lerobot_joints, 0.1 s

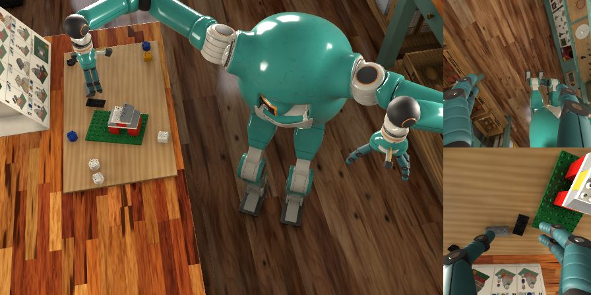R joints -45 70 85 101 98 -104 -45, 207 -637 914, 1 2 -100, 86 50 2, 73, tips 0 -46 146, 12 44 147, -12 44 147. L joints 105 95 -33 121 -58 115 -27, 371 296 1033, 1 0 -100, 0 -100 0, 126, tips 0 75 145, 12 -74 147, -12 -74 147. Torso joints 347. Base. Camera 1152 112 2158, -53 -17 -83, -29 96 -1
{"right_j1.pos": -44.6, "right_j2.pos": 70.0, "right_j3.pos": 85.1, "right_j4.pos": 101.1, "right_j5.pos": 97.8, "right_j6.pos": -104.3, "right_j7.pos": -44.7, "right_grip.pos": 58, "right_thumb_x.pos": 0.0, "right_thumb_y.pos": -46.1, "right_thumb_z.pos": 145.6, "right_index_x.pos": 11.5, "right_index_y.pos": 44.4, "right_index_z.pos": 146.9, "right_middle_x.pos": -11.5, "right_middle_y.pos": 44.3, "right_middle_z.pos": 146.8, "left_j1.pos": 105.1, "left_j2.pos": 94.5, "left_j3.pos": -32.6, "left_j4.pos": 120.7, "left_j5.pos": -58.2, "left_j6.pos": 115.3, "left_j7.pos": -27.0, "left_grip.pos": 100, "left_thumb_x.pos": 0.0, "left_thumb_y.pos": 75.1, "left_thumb_z.pos": 145.4, "left_index_x.pos": 11.5, "left_index_y.pos": -74.0, "left_index_z.pos": 146.6, "left_middle_x.pos": -11.5, "left_middle_y.pos": -74.0, "left_middle_z.pos": 146.6, "t1.pos": 347.4, "forward.pos": 0.0, "left.pos": 0.0, "turn_left.pos": 0.0}

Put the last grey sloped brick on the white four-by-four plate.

{"right_j1.pos": -44.1, "right_j2.pos": 68.6, "right_j3.pos": 82.2, "right_j4.pos": 94.5, "right_j5.pos": 94.5, "right_j6.pos": -102.7, "right_j7.pos": -53.1, "right_grip.pos": 58, "right_thumb_x.pos": 0.0, "right_thumb_y.pos": -46.4, "right_thumb_z.pos": 145.6, "right_index_x.pos": 11.5, "right_index_y.pos": 44.8, "right_index_z.pos": 146.9, "right_middle_x.pos": -11.5, "right_middle_y.pos": 44.0, "right_middle_z.pos": 146.6, "left_j1.pos": 105.1, "left_j2.pos": 94.5, "left_j3.pos": -32.6, "left_j4.pos": 120.6, "left_j5.pos": -58.2, "left_j6.pos": 115.3, "left_j7.pos": -27.0, "left_grip.pos": 100, "left_thumb_x.pos": 0.0, "left_thumb_y.pos": 75.1, "left_thumb_z.pos": 145.4, "left_index_x.pos": 11.5, "left_index_y.pos": -74.0, "left_index_z.pos": 146.6, "left_middle_x.pos": -11.5, "left_middle_y.pos": -74.0, "left_middle_z.pos": 146.6, "t1.pos": 347.4, "forward.pos": 0.1, "left.pos": 0.2, "turn_left.pos": 0.0}
